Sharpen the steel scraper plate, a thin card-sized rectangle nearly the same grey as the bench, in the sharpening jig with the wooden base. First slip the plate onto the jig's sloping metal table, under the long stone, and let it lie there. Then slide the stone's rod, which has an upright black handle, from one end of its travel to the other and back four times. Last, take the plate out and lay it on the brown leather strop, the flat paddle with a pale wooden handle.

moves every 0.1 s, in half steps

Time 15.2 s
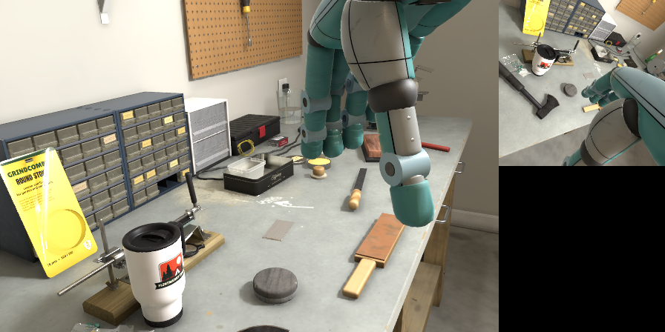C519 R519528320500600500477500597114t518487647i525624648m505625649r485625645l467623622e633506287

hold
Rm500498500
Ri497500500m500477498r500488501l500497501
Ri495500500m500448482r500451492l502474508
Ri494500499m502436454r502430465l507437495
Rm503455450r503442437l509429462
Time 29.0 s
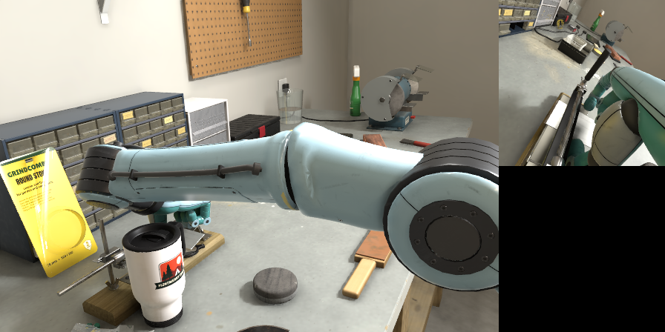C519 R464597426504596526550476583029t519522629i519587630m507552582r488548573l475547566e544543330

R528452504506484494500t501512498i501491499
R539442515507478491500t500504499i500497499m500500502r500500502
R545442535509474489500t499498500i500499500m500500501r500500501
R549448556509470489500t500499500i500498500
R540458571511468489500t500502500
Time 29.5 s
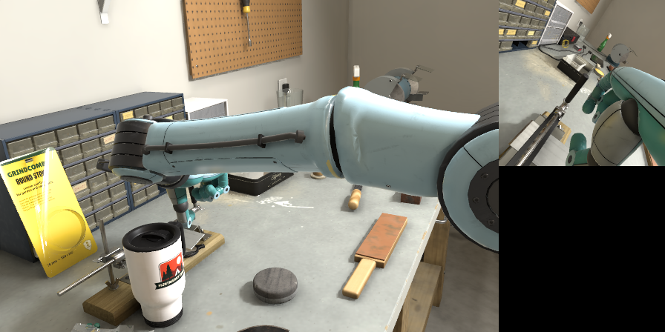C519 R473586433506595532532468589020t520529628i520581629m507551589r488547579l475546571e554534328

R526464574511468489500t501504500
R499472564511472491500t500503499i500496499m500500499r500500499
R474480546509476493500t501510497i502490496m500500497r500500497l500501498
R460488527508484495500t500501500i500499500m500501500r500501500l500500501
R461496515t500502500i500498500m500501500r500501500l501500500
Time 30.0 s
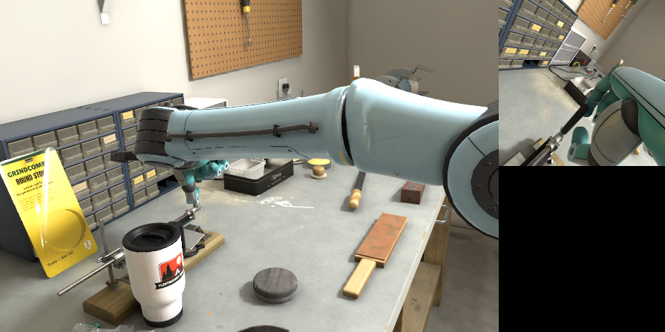C519 R470580444505592539514461591010t520536627i521575628m507552587r488548578l474547570e557534331

R472500506t500496502i499505502m500500502r500500502l500500501
R486500503502498500500
Rm500500501
hold
hold
Rt500502500i500499501
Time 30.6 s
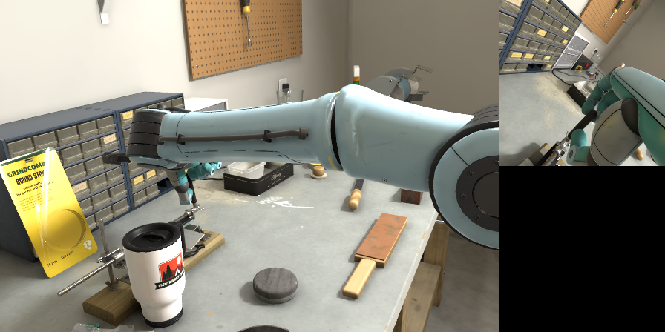C519 R468580445505592540513460591015t521533628i521579629m507552588r488548579l474547571e555536332

Rt500505500i500496501
R500500500i500495500
Ri501494500
Ri501494500
Rt500501500i501495500
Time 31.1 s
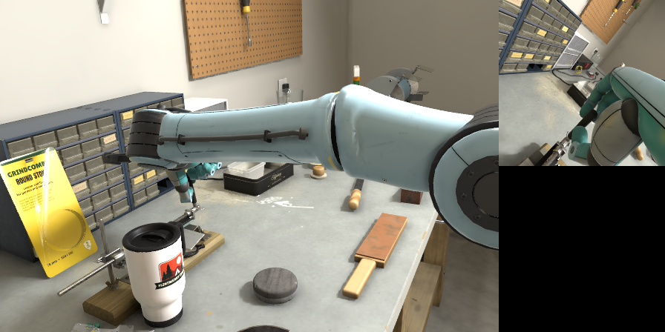C519 R468580445505592540513460591006t521538628i522571630m507552588r488548579l474547571e555536332

Rt500501500i500494500
Rt500503500i500494500
Rt500504500i500494500
Rt500504500i500497499
Rt500501499r500500499
Rt500503497i501495496m500500497r500501497l501500498
Rt501506496i502493495m500500496r500500496l501501497
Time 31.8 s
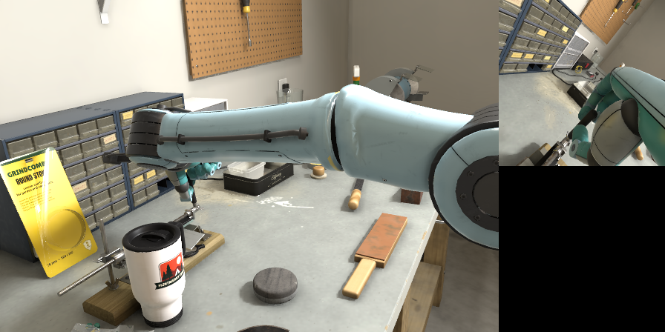C519 R468581445505592540513460591002t520540628i522566630m507552588r488548578l474547570e555536332

Rt501506497i501493496m500500496
Rt501507497m500500496r500500497l501501497
Rt501505498i501495498m500500496r500500497l500500497
Rt500503499i500497499m500500496r500500497l500500497
Rm500500496r500501497l500500497
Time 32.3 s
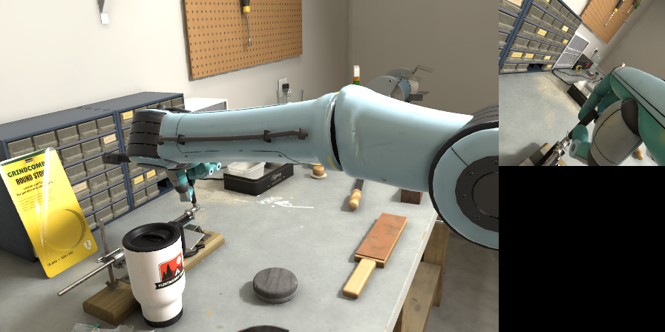C519 R468581445505592539513460591001t521540628i522566630m508552581r489548572l475548565e555536332

hold
Rm500500499r499502499l500500499
hold
R497498492
R488498479
R484498471
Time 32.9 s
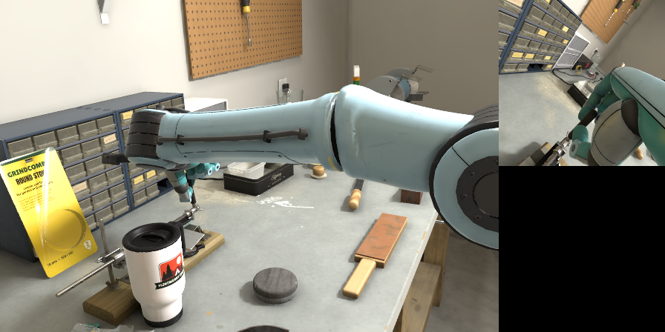C519 R467580445505592540513460591002t520540628i522566630m508552578r488550570l474548563e554536332

R486498475
R500498500
R521500536
R542500573
R560500600
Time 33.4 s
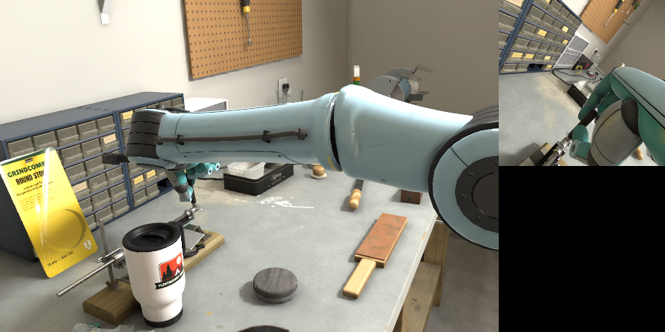C519 R468580447505592540513460591002t520540628i522566630m508552578r488550570l474548563e555536333

R567498607
R562498603t501504499m500500501l500500501
R546498577t501504498i501496498
R528498544t501505498m500501499r500500499l500501500
R502498502t501506498i501495498m500501498r500501498l501501498
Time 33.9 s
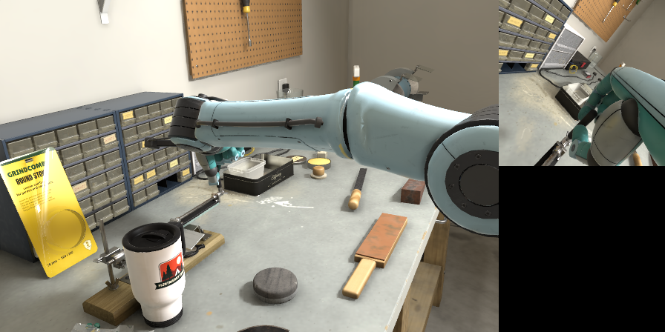C519 R480581465505592539513461591002t521540628i522566630m508552579r488550570l474548564e559538342

R479498462t501503499i501497499
R456498425i500497498m500500501l501500500
R440498398r500499501
R435498391
R440498396t501504498i501496498
